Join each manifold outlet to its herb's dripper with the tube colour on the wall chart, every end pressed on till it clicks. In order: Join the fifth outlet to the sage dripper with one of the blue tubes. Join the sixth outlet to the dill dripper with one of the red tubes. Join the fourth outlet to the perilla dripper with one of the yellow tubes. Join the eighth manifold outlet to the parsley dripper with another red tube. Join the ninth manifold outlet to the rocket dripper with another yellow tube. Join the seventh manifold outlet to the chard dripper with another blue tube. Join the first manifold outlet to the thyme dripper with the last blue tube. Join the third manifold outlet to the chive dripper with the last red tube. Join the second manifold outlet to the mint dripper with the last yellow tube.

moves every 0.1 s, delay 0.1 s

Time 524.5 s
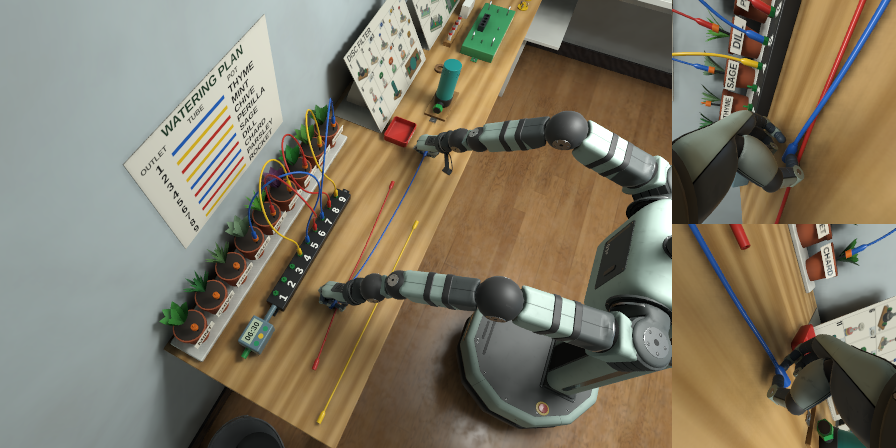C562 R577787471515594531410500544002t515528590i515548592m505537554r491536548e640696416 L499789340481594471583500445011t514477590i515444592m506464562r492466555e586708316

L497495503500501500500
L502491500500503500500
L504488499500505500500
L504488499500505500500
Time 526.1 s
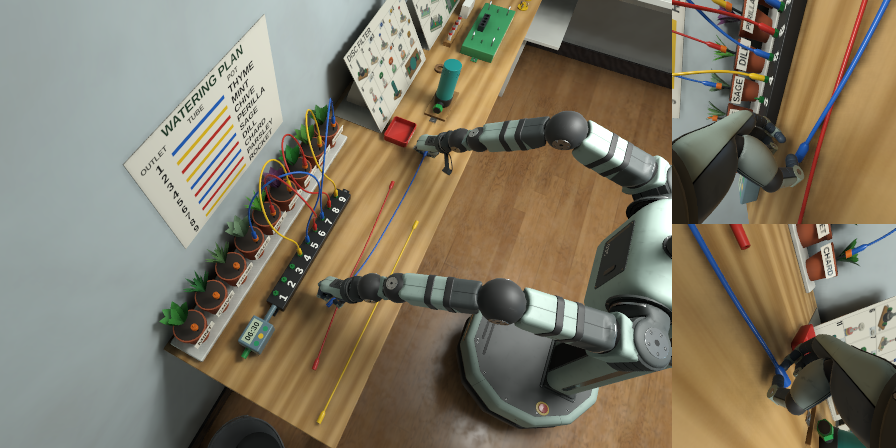C562 R577787471515594531410500544002t515528590i515547591m505537554r491536548e640696416 L498785341477594474575500434011t514477590i515444592m506464562r492466555e586705314

L502508499500502500500
L502507500
L502507500t500498500i500502500
Rt501504499 L502505500t500495500i500505500
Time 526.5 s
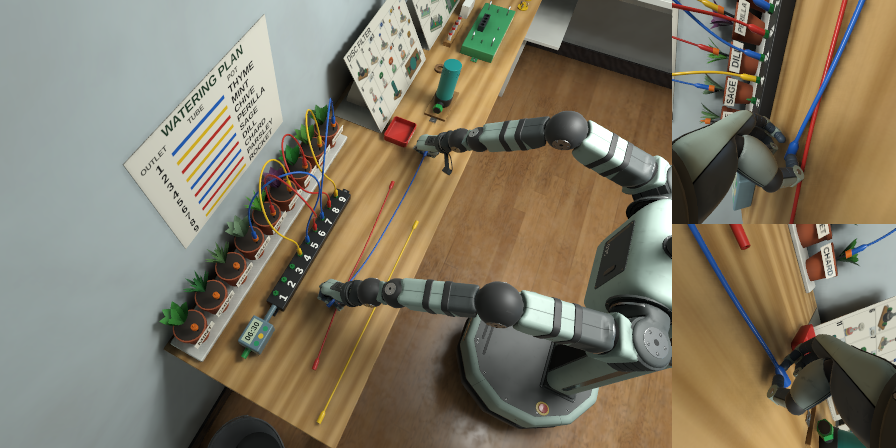C562 R577787471515594531410500544002t515528590i515547591m505537554r491536548e640696416 L498788341477594475573500431011t514477590i515444592m506464562r492466555e586707313

L501502500
L501501500i500505500
Li501505500
Lt501498500i501505500
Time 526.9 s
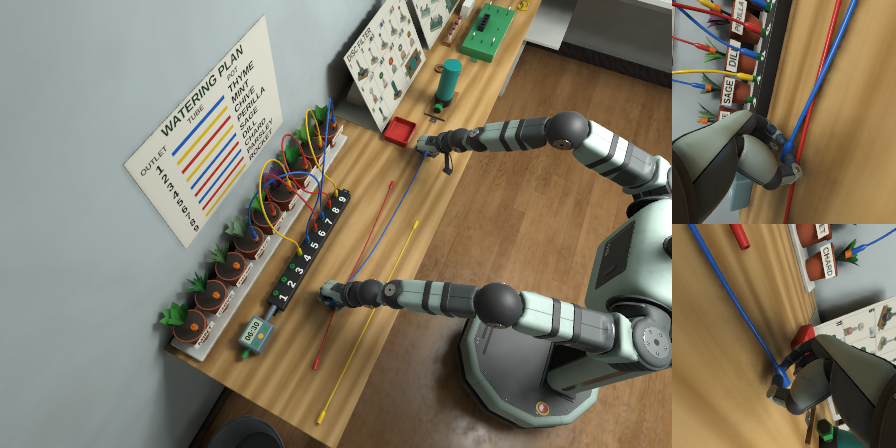C562 R577787471515594531410500544002t515527591i515547591m505537554r491536548e640696416 L498790341477594475573500431005t514474591i515449592m506464562r492466555e585709313

Lt501497500i501505500
Lt501499499i500502499
Lt501494498i501506497m500500498r500500499
Lt502490495i502509494m500500497r500500498
